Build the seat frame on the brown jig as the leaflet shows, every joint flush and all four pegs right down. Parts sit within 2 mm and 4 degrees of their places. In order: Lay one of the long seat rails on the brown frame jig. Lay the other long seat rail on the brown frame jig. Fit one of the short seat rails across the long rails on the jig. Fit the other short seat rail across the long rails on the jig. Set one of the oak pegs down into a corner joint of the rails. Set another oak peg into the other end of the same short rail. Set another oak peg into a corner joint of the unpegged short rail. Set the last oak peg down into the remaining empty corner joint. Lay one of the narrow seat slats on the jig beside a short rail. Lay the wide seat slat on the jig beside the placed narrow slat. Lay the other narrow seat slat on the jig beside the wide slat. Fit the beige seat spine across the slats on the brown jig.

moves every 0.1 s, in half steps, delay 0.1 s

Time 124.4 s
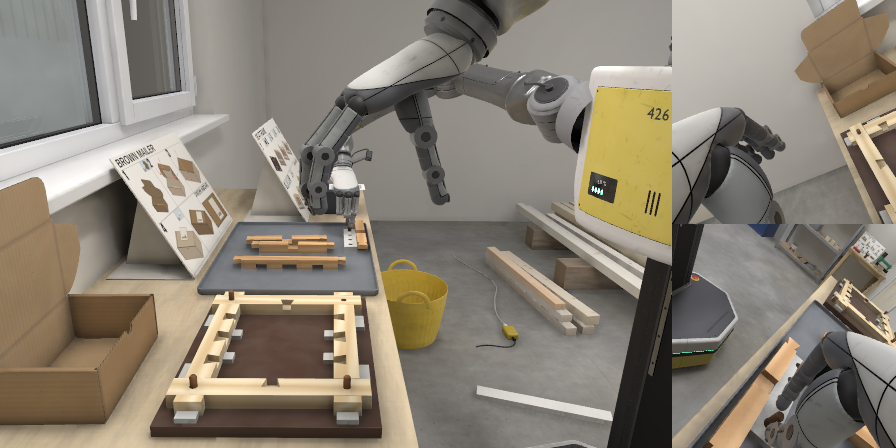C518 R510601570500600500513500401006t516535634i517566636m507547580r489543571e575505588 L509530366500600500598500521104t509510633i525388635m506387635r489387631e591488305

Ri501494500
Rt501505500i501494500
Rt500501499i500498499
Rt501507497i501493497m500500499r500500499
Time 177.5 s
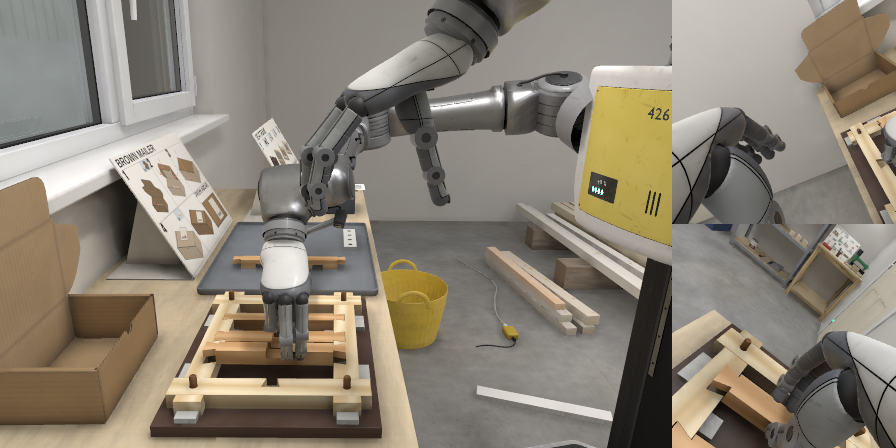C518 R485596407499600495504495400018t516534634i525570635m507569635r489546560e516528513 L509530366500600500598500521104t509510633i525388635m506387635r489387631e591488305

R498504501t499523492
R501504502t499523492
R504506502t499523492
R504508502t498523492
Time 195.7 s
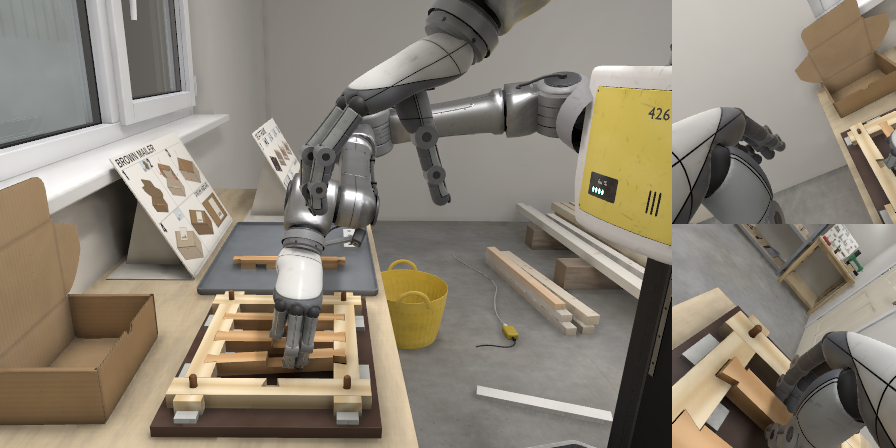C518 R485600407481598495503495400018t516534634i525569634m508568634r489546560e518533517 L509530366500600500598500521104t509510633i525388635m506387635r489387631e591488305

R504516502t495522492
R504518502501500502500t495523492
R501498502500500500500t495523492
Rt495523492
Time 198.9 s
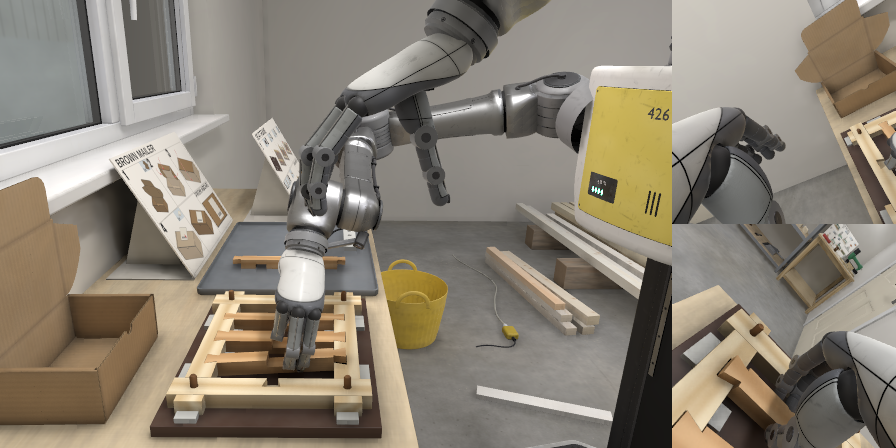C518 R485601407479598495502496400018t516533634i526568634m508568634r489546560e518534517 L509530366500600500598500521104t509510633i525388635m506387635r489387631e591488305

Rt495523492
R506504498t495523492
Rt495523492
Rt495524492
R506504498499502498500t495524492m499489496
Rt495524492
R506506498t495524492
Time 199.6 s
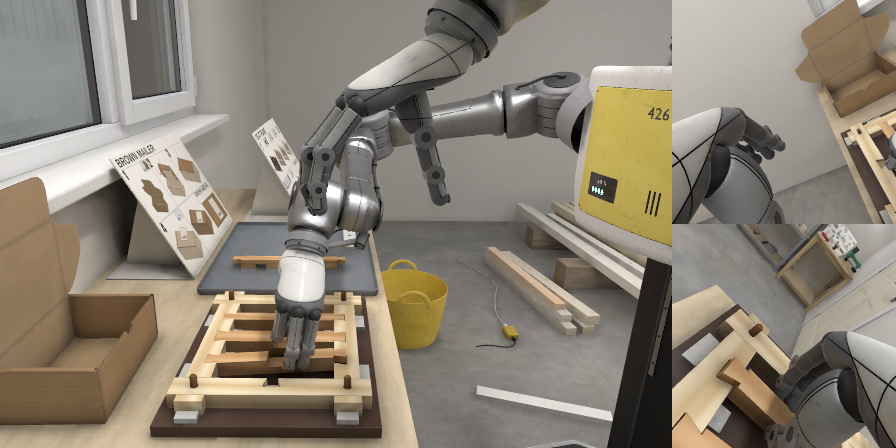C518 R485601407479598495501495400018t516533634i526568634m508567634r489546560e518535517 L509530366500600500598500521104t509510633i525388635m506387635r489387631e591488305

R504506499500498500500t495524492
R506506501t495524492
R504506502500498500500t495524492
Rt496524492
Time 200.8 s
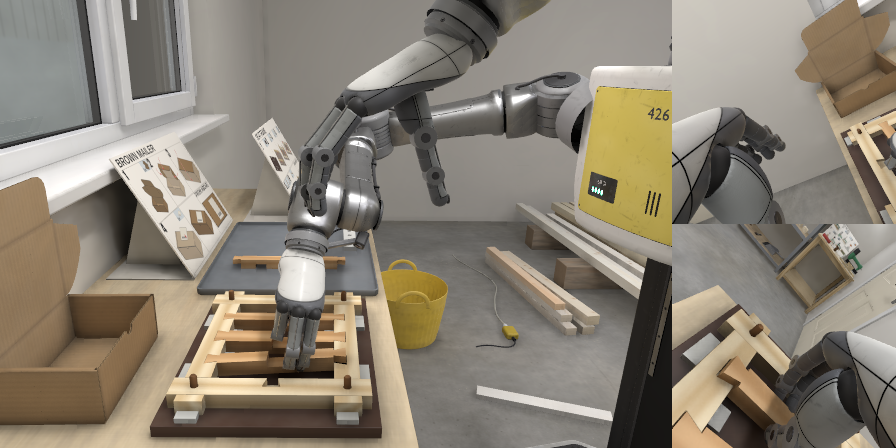C518 R485600407479598496502496400018t516533634i526568635m507568634r489546560e518534517 L509530366500600500598500521104t509510633i525388635m506387635r489387631e591488305

R506498498500502500500t496524491
Rt496524491
R506500498t496524491
R507500500500498500500t496524492
R507500502t496524492
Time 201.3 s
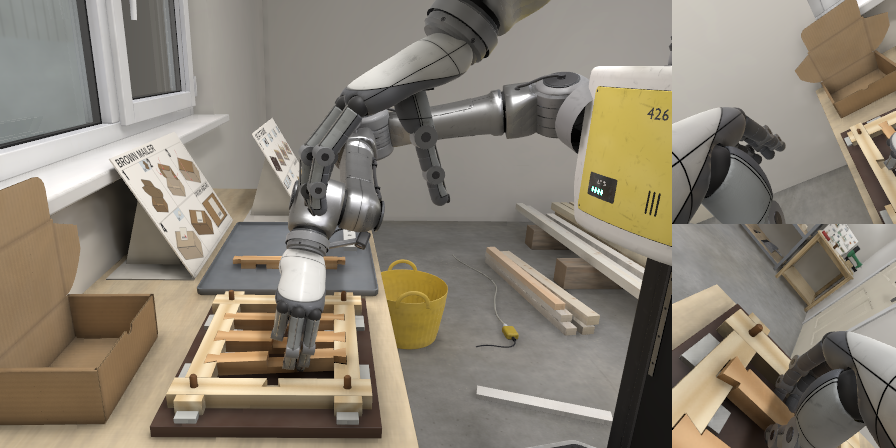C518 R485600407479598496501496400018t516533634i526568634m507568634r489546560e518534517 L509530366500600500598500521104t509510633i525388635m506387635r489387631e591488305

R507500502500498500500t496524492
R507500502500496500500t496524492
R505500504t496524492
R507500502499500498500t496523492
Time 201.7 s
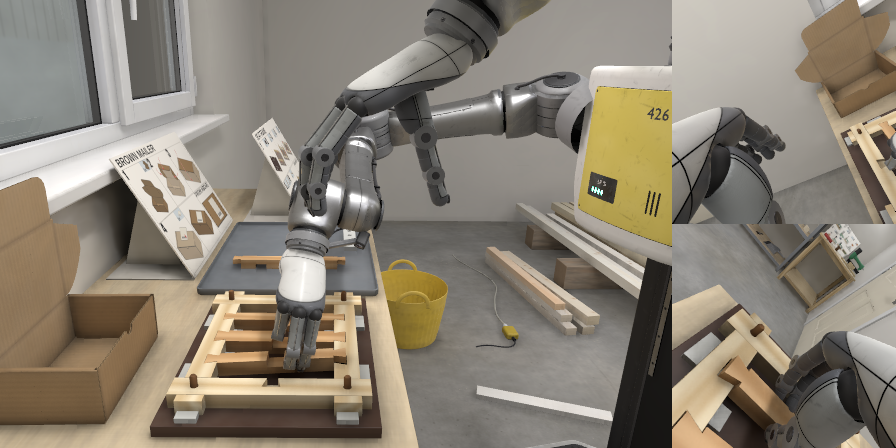C518 R485600407478598496503496400018t516533634i526568635m507568634r489546560e518534517 L509530366500600500598500521104t509510633i525388635m506387635r489387631e591488305

R506502501t496523492
R507502500500502500500t496523492
R506502498t496523492
R506502498500502500500t496523492
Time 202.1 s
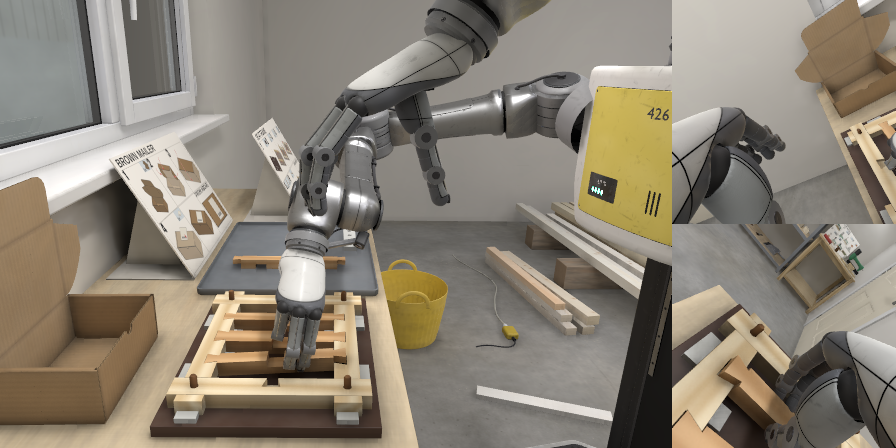C518 R485601407478598496502496400018t516533634i526568635m507568634r489546560e518534517 L509530366500600500598500521104t509510633i525388635m506387635r489387631e591488305

R508502497t496523492
R506502495499502498500t496523492
Rt496524492
R506502498t496524492
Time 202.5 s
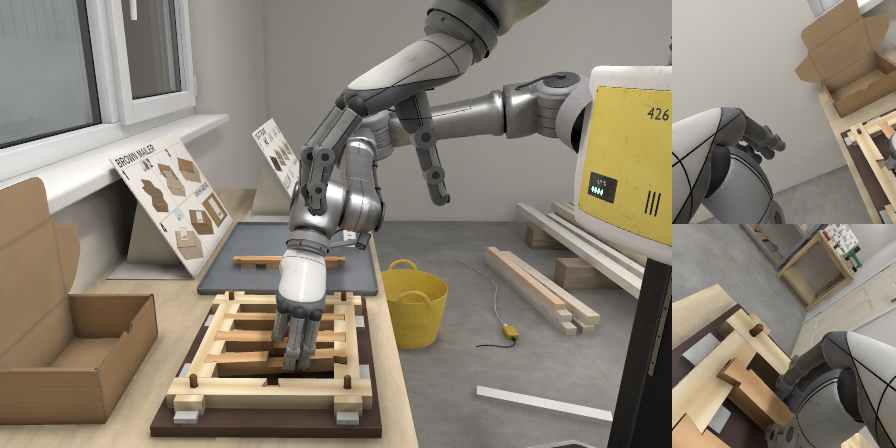C518 R485601406479598496500496400018t516533634i526568634m507568634r489546560e518535516 L509530366500600500598500521104t509510633i525388635m506387635r489387631e591488305

R506502501500498500500t496524491
R505504504t496524491
R505502504500498500500t496524491
Rt496523492i498492497
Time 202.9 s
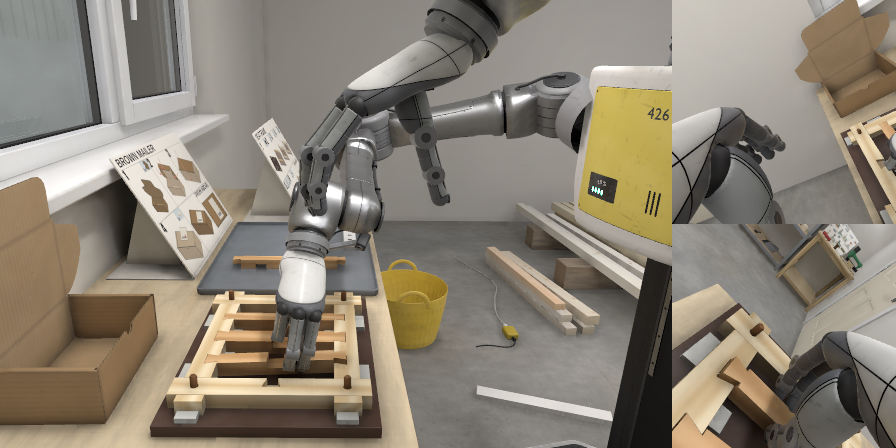C518 R485601407479598496501496400018t516533634i526568635m507568634r489546560e518535517 L509530366500600500598500521104t509510633i525388635m506387635r489387631e591488305

Rt496523492
Rt496523492
Rt496523492
Rt496523492
R504502502500500503500t496523492
R505502504499500506500t496523492
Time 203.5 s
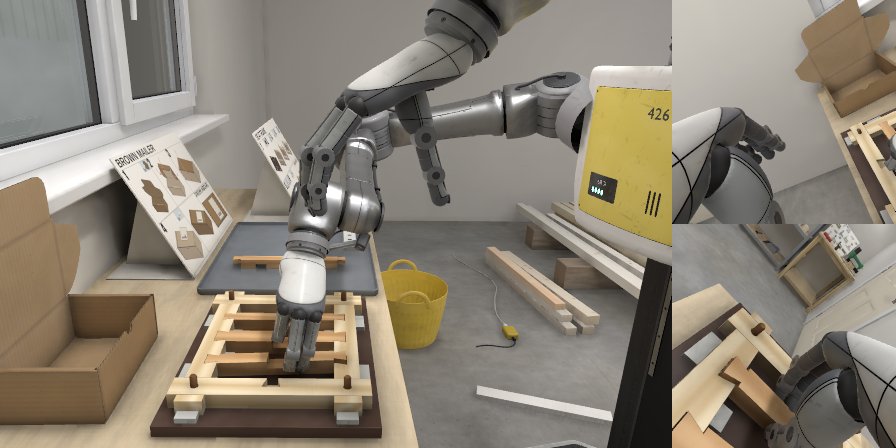C518 R485601407478598496502496400018t516533634i525568634m507568634r489546560e518535517 L509530366500600500598500521104t509510633i525388635m506387635r489387631e591488305

R505504504t496523492
R502506503500500503500t496523492
R503506500500500503500t496523492
R503506500t496523492
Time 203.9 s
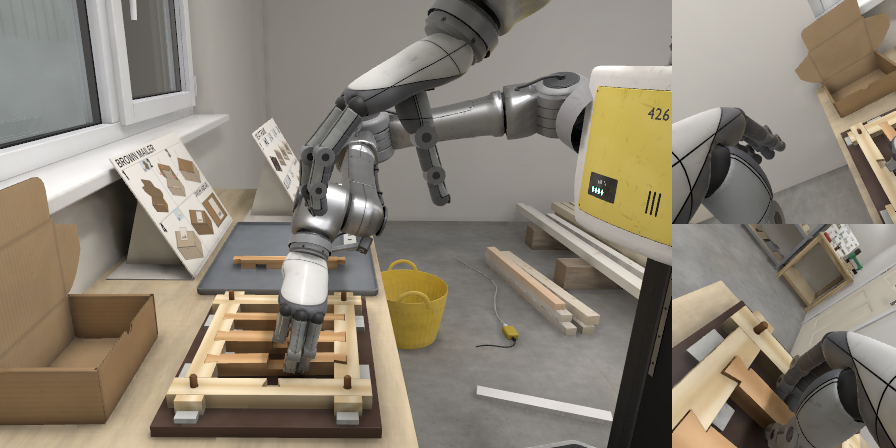C518 R485602407475597496502496400018t516534634i525569634m507568634r489546560e519537517 L509530366500600500598500521104t509510633i525388635m506387635r489387631e591488305

Rt496523492
R504502499t496523492
R503504500t496523492
Rt496523492
Rt496523492
Rt496523492
Rt496523492
Rt496523492
R501498502t496523492
Rt496523492
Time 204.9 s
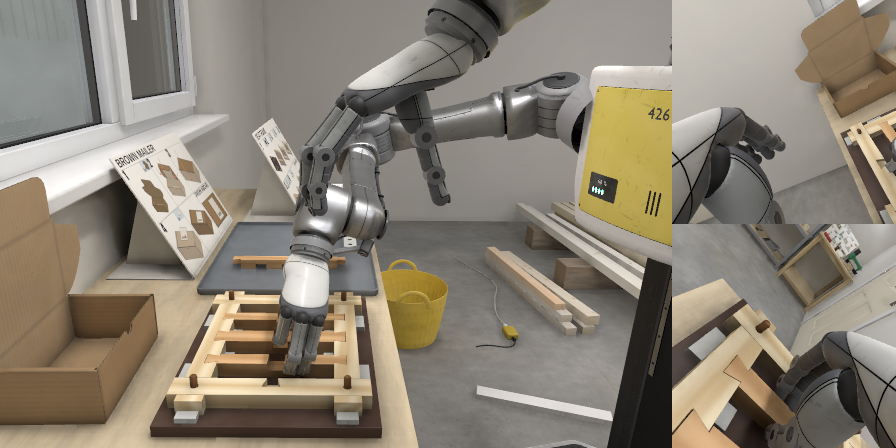C518 R485602407475597496502496400018t516533634i525568634m507568634r489546560e519537517 L509530366500600500598500521104t509510633i525388635m506387635r489387631e591488305

Rt496523492
Rt496523492
Rt496521493i499492498m499490496
R503500500t498510497i500497499m499495498
R504502502t500499500i500500499m500499500
Ri500501500m500501500
hold
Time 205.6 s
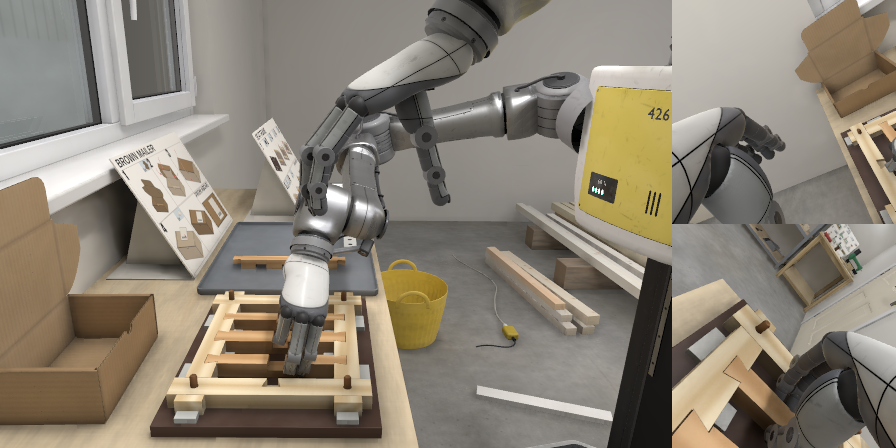C518 R485603407475597496502496400021t515532634i525569634m507569634r489546560e519538517 L509530366500600500598500521104t509510633i525388635m506387635r489387631e591488305

Rt500500499i500501501m500501500
R501500502t500499500i500502500m500502500
Rt499494500i500505500m500506500r500499502
Rt499494500i500506500r500499505
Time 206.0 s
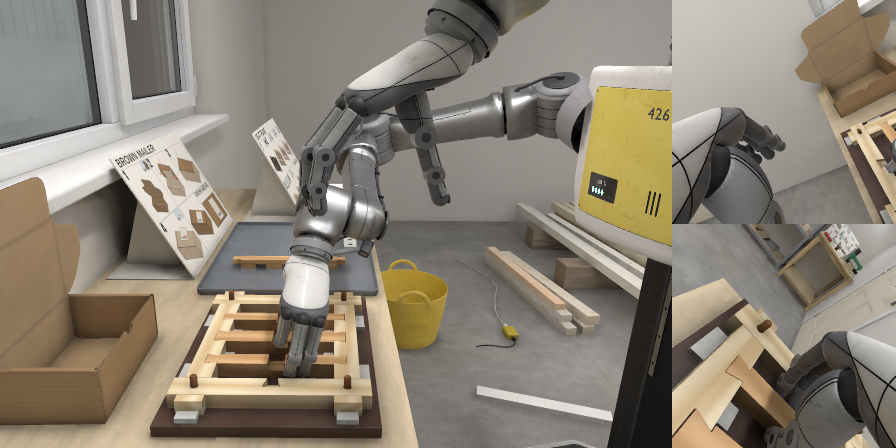C518 R485603407475597496502496400027t515529634i525572635m507572634r489546561e519538517 L509530366500600500598500521104t509510633i525388635m506387635r489387631e591488305

Rm500504501r500499506
Rr500499506
Ri500499500r500499505
R501496502r500499504
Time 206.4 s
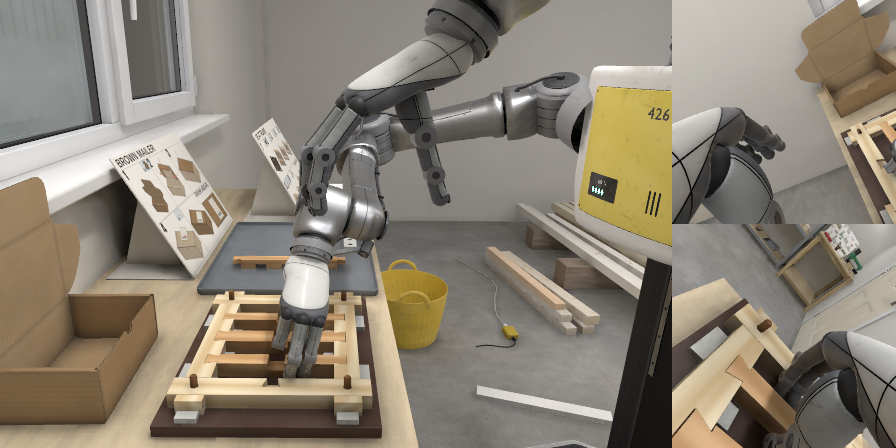C518 R485603407475597496502496400035t514525634i525576635m507576635r489544568e519538517 L509530366500600500598500521104t509510633i525388635m506387635r489387631e591488305

Rr500499503
R503494500i500500501
R503480500
R502462503
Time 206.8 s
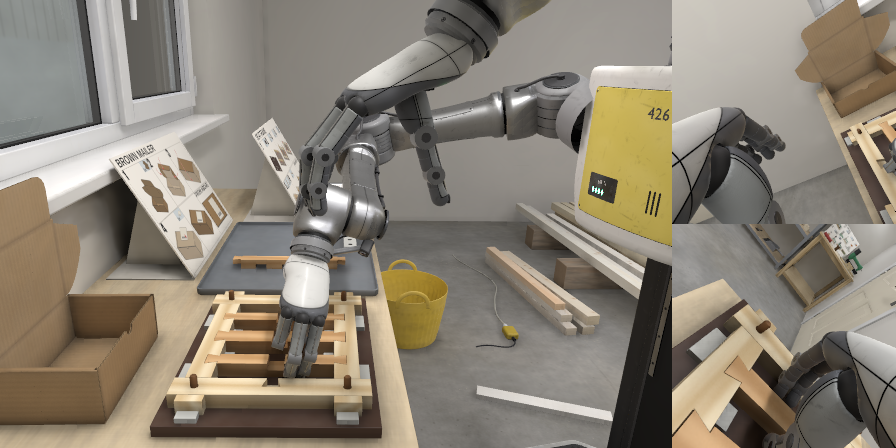C518 R485601407475597496502496400035t514525634i525576636m507576635r489543571e518537517 L509530366500600500598500521104t509510633i525388635m506387635r489387631e591488305

R502446519
R500436540502500499500i500498500m500499500
R498444567501500494500t500503501i500497500m500497500
R497462590501500492500t500504499i500497499m500498499
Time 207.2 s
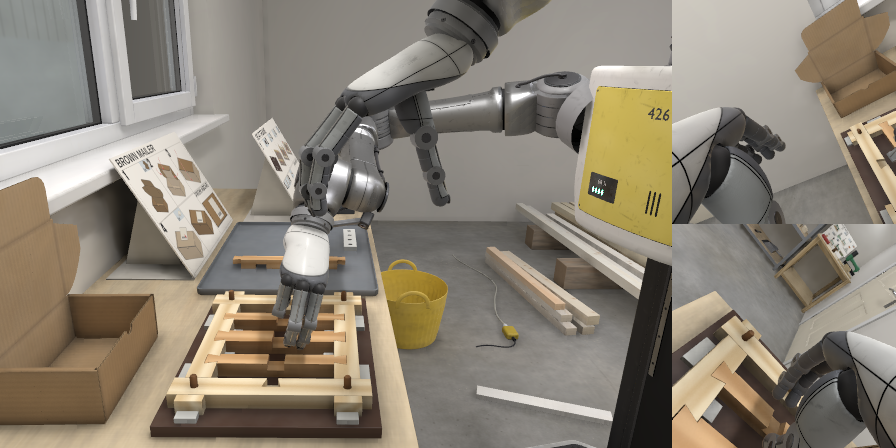C518 R485591412475597496502496400034t514525634i525575636m507576635r489543571e518530522 L509530366500600500598500521104t509510633i525388635m506387635r489387631e591488305

R498482604501500492500t500500501i500499500m500499500
R498494607501500492500t500501500m500499500
R498498607503502490500t500507498i500497499m499497499r500500499e531468572 Le496504501
R498500607504502492500t500501500i501500500m500499500e532466569
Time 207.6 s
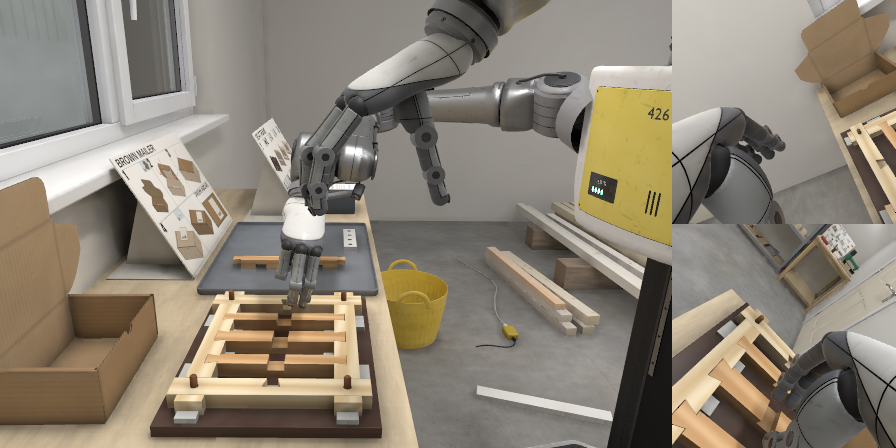C518 R485587434481598496502496400029t515527634i525573636m507573635r489543571e523523539 L509530366500600500598500521104t509510633i525388635m506387635r489387631e591488305

R496498608502500493500t500499500i500501500r500500501
R498500607501500492500m500501501r500500501
R498500607503500490500
R498500607503500490500
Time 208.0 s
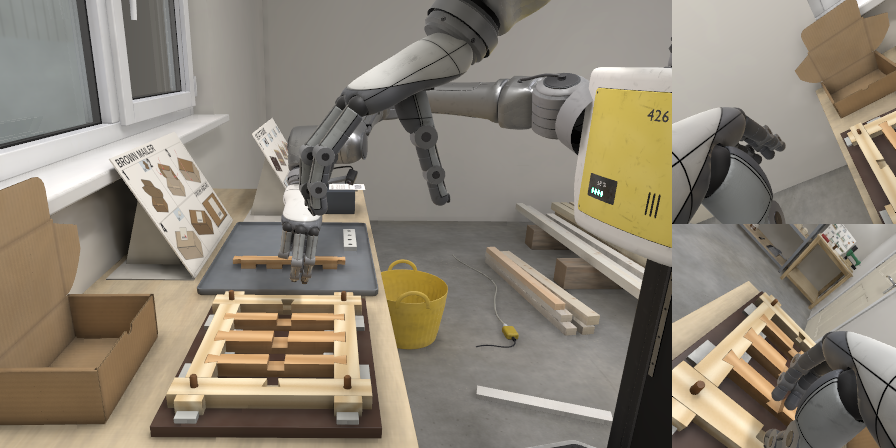C518 R484587459486599498501498400028t515528634i525573635m507573635r489543571e534516557 L509529366500600500598500521104t509510633i525388635m506387635r489387631e591488305

R496498608503502490500
R496498608503502490500e537488542
R498500607503500490500e535488536
R498500607502500493500e536490535
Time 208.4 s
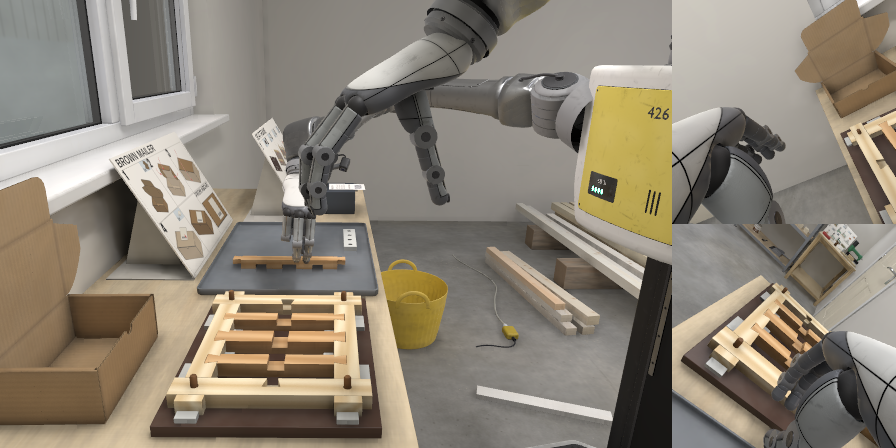C518 R483587479492600499500499400028t515528634i525573635m507573635r489543571e541514566 L509529366500600500598500521104t509510633i525388635m506387635r489387631e591488305

R498502607502500493500e533496530
R497502605503500490500e528494524
R498512597503500490500
R498522584502500493500
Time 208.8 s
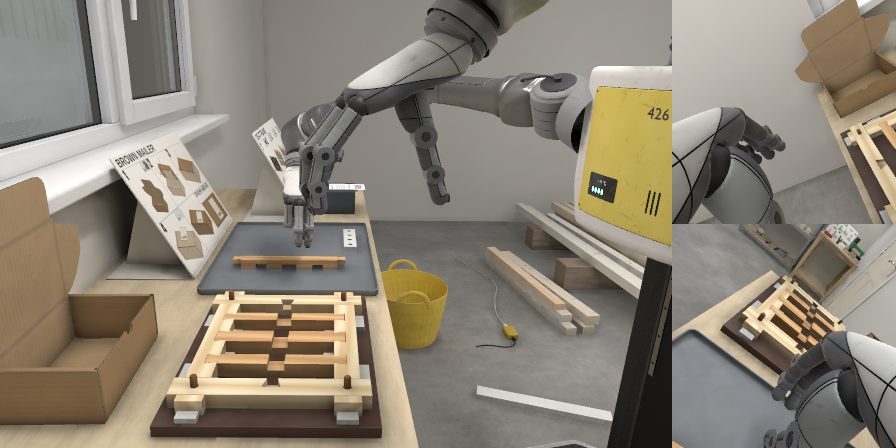C518 R483589504497600499501499400028t515528634i525573635m507573635r489543571e551512574 L509529366500600500598500521104t509510633i525388635m506387635r489387631e591488305

R500532563502502496500
R500540540502502496500
R500538520
R501528504
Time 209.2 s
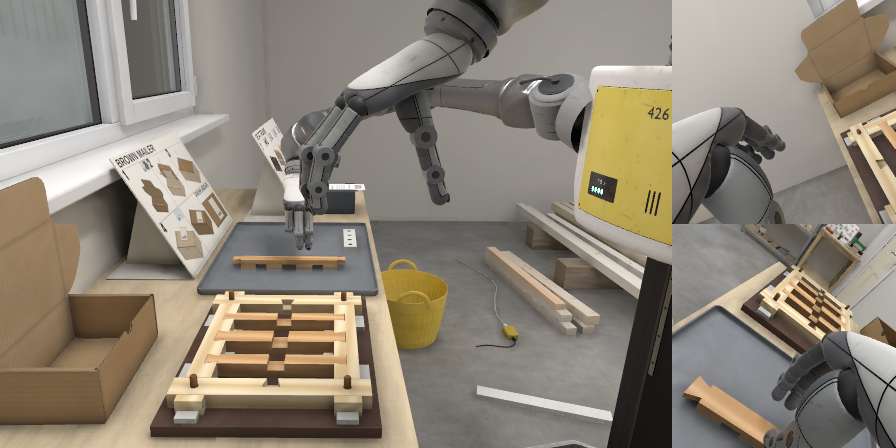C518 R483597514500600500500500400028t515528634i525573635m507573635r489543571e552515575 L509530366500600500598500521104t509510633i525388635m506387635r489387631e591488305

R503516500
hold
hold
hold
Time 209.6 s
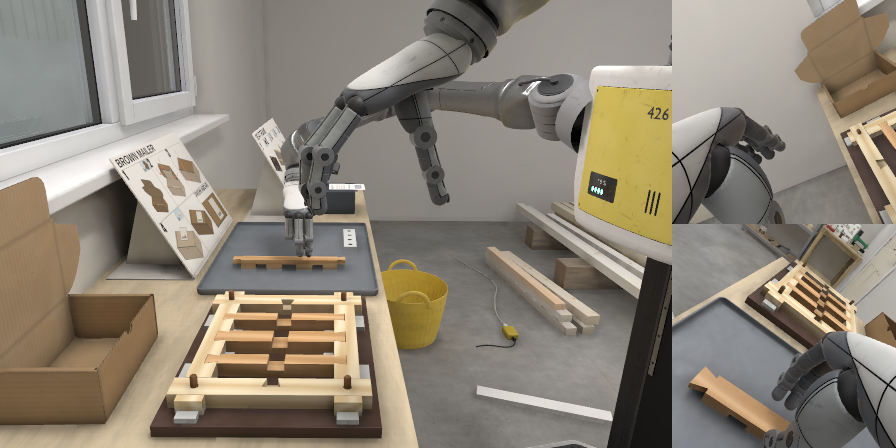C518 R483599514500600500500500400028t515528634i525573635m507573635r489543571e552516575 L509530366500600500598500521104t509510633i525388635m506387635r489387631e591488305

hold
hold
R502496496
hold
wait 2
